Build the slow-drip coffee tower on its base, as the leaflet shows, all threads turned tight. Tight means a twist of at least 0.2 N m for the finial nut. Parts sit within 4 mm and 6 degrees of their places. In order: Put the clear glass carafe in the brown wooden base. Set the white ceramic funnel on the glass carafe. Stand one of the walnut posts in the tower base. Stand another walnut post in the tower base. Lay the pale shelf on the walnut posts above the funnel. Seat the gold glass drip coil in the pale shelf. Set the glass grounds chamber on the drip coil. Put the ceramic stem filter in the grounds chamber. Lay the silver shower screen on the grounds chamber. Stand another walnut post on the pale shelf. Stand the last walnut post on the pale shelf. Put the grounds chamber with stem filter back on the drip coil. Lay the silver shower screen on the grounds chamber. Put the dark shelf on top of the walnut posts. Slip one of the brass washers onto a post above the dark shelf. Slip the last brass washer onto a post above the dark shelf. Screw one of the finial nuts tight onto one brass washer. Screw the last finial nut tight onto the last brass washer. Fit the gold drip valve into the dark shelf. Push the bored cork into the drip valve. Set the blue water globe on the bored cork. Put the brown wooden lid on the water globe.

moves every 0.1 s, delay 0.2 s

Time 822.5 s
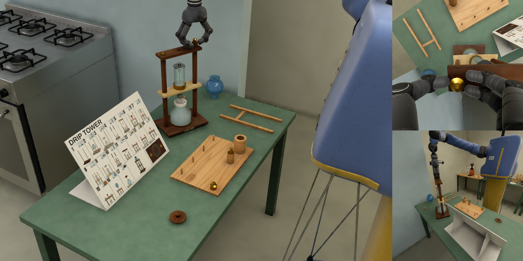C534 R504682686500600500416500445028t500474659i515524660m485524660e609573700

R500497498500451500500
R500498498500450500500e496491495
R500499499500450500500
R500498499500451500500
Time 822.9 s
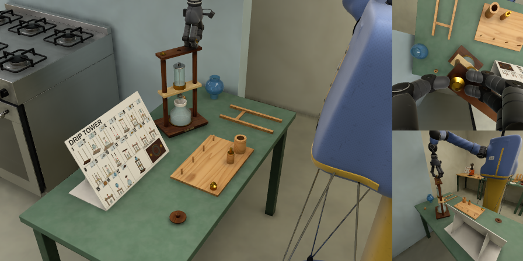C534 R504682686500600500474500403028t500474659i515524660m485524660e609569698

R501498498500451500500e498491495
R501498498500451500500
R501498498500451500500e496489493
R501498499500451500500
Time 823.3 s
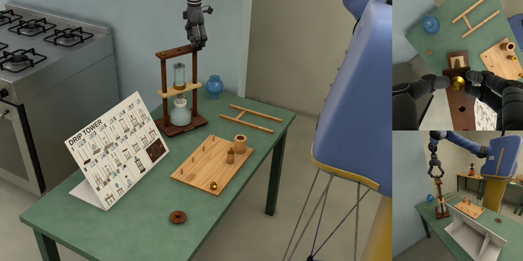C534 R504682686500600500546500411028t500474659i515524660m485524660e608564696

R500498499500450500500
R500498499500450500500e495489492
R501499498500451500500
R501497498500451500500
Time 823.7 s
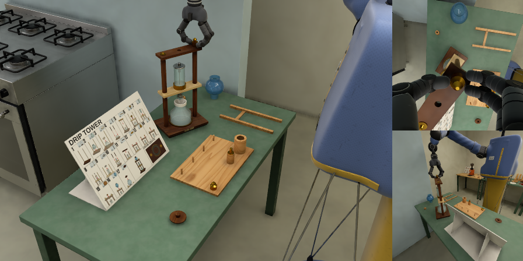C534 R504682686500600500593500464028t500474659i515524660m485524660e607559693

R501498499499451500500e494488491
R500498499499450500500
R500498498500449500500
R501499498500450500500
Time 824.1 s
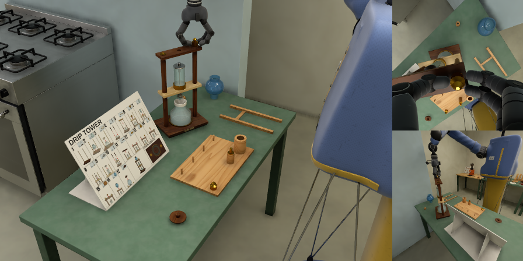C534 R504682686500600500593500536028t500474659i515524660m485524660e606552689

R501498499500452500500
R501498499500452500500e496494494
R501498498500453500500e497499498
R501498498499457500500e498503501
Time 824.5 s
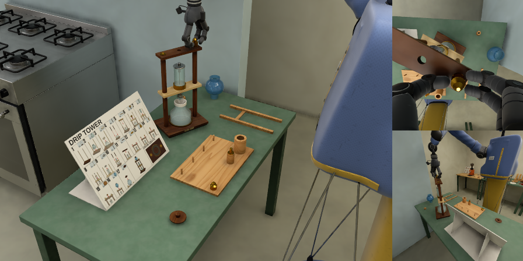C534 R504682686500600500544499590028t500474659i515524660m485524660e604546684

R500498499500474500500
hold
hold
hold
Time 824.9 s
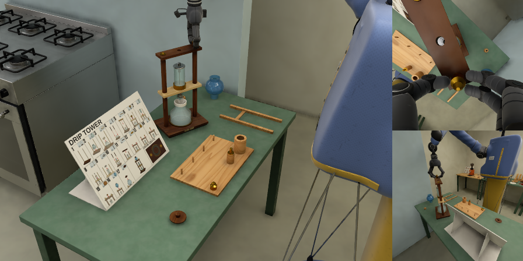C534 R504682686500600500488500599028t500474659i515524660m485524660e603545684

hold
R501499498t500506500i500494500m500495500e500508506
R502499498m500490500e501511508
Rm500494500e502512509
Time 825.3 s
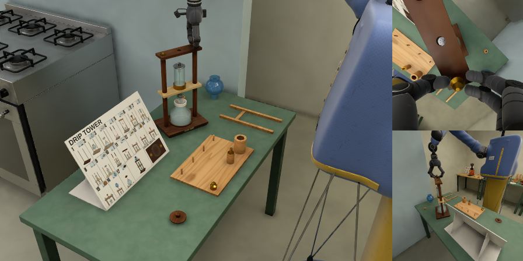C534 R504682686500600501488499599028t500474659i515524660m485524660e603545683

Rt500498500i500494500m500495500
R501499499t500499499i500499499m500500499e501512508
R501499498500503500500t500503497i500497498m500498498e502514509
R502499498500520500500t500506497i500497497m500497498
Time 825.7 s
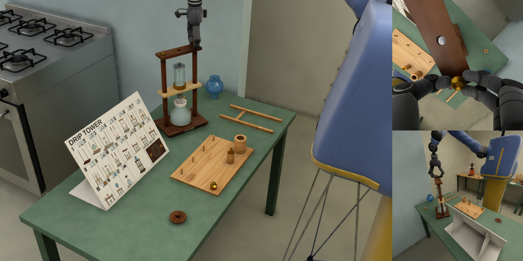C534 R504682686500600501488499599018t500477659i515518661m485517660e605548686

R501498498500539500500t500503499i500498499m500499500
R502498499500548500500t500504499i500496498m500498500
R502498499500550500500i500495498m500497499
R502499499500550500500t500505498e500516508
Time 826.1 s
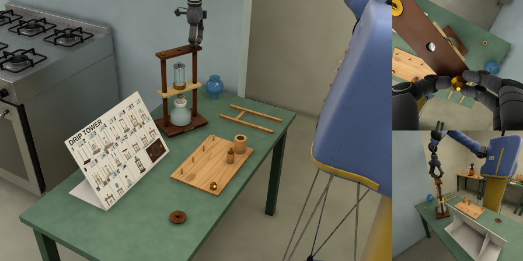C534 R504683686500600500526500597016t500478658i515518660m485516659e606553690

R501499498501550500500t500506497i500494498m500497499
R501498498501550500500t500508496i500494497m500497499
R502499499500550500500
R502499499500549500500t500509496i500493497m500496499e501514507
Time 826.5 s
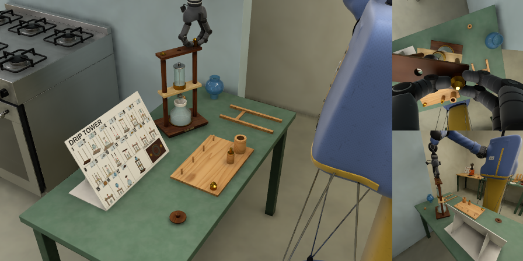C534 R504682686500600501584499554015t500478658i515517660m485514659e607559693

R502499499500549500500
R502498499501550500500
R502499499501550500500e501514507
R502499499501550501500
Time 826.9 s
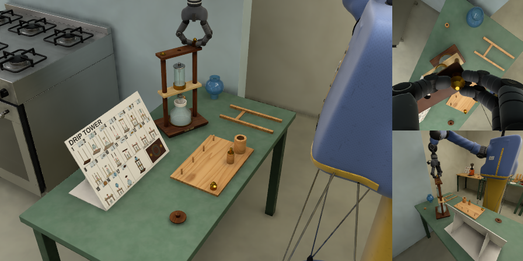C534 R504682686500600500600500494015t500478659i515517660m485514659e608565696

R503499499501550501500e501513506
R503499499500550500500
R503499498500549500500
R502499498501550500500e500512504
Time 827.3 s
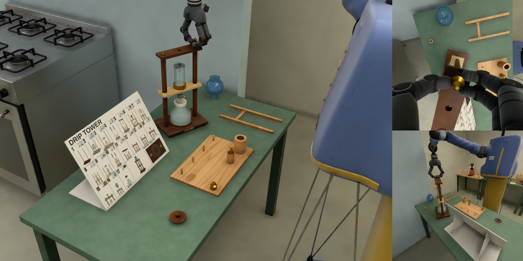C534 R504682686500600500563500422015t500478659i515516660m485514659e609570699

R502499498501550500500
R502499498501550500500e500511504
R502499498501550500500
R502499498501550500500
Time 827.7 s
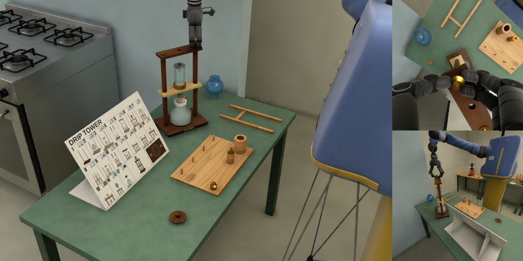C534 R504682686500600500494500400015t500478659i515516660m485514659e609574701

R502499498501549500500e500510503
R502499498501549500500
R501499497501549500500
R501499497501549500500m500494497e498509502
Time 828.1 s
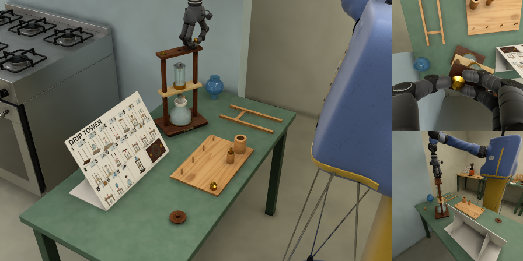C534 R504682686500600500429500430015t500478659i515517660m485515659e610578702

R501499497501547500500e496495497
R501499497501546499500e496493496
R501499496500548499500
R500499497500549500500e498509502
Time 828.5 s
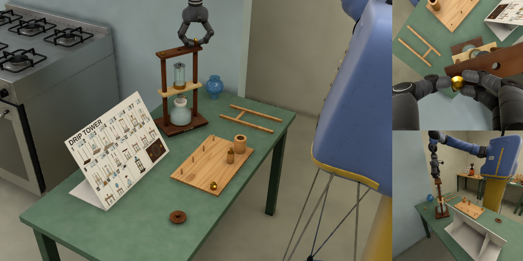C534 R505682686500600500400500493015t500478659i515517660m485515659e610579703

R500499497501550500500
R500499496501546499500
R500498496500529499500e496505500
hold
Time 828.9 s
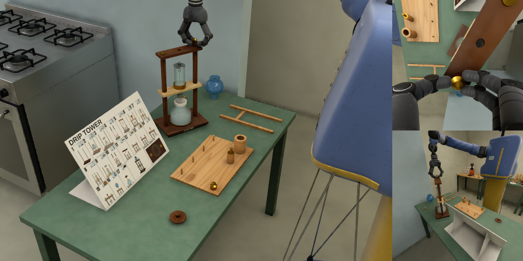C534 R505682686500600501420499561015t500479659i515518660m485515660e610581703

R500498496500502500500
R500498496500500500500
hold
Rt500506497i500494498m500495497
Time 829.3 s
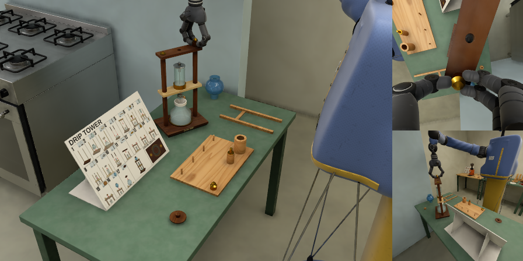C534 R505682686500600501433499574015t500479659i515518660m485515660e610582703

R500499496t500502499i500498499m500498499e495499498
R500500496500496499500t500499500i500501500m500501500e496495497
R500500496500479500500t500498500i500502500m500502500e496494497
R499499497500461500500t500496500i500503500m500503500e497494497
R499498497499451500500t500495500i500504500m500504500
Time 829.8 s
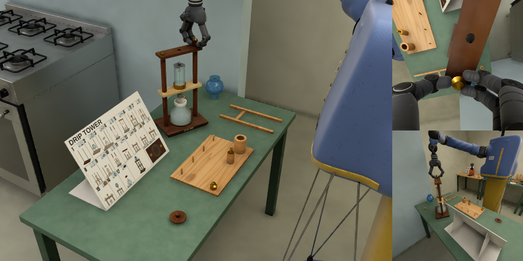C534 R505683686500600501431500572016t500479659i515519661m485517660e610580703

R500498497499449500500i500505500m500507500e498493497
R501498498500450500500t500498500m500506500
R500498499500450500500m500504500
R500499499500451500500m500501500e496493496
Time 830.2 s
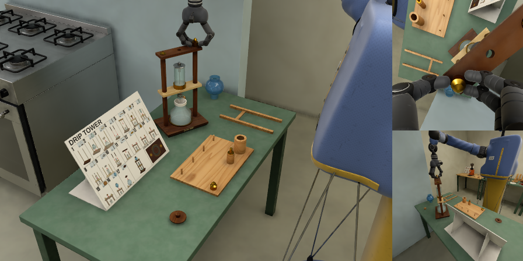C534 R505683686500600500401500516025t500474659i515523661m485522660e610577702

R500499499500451500500t500501500m500499500
R501498498500450500500i500500499e498491496
R501498498500450500500
R500498498500451500500e496491495
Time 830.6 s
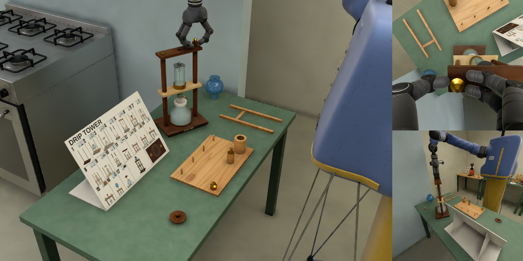C534 R504683686500600500416500446029t500474659i515525661m485525660e609573700

R501498499500451500500
R501498498500450500500
R500498498500450500500e497491495
R500498498500451500500
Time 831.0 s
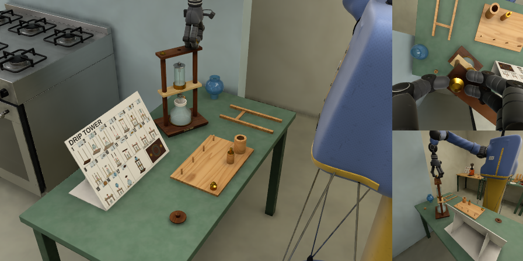C534 R505683686500600500474500403028t500474659i515525660m485524660e609568698

R500498498500451500500e496490494
R501498499500451500500
R500498498500451500500e496489493
R501499498500450500500t500501499
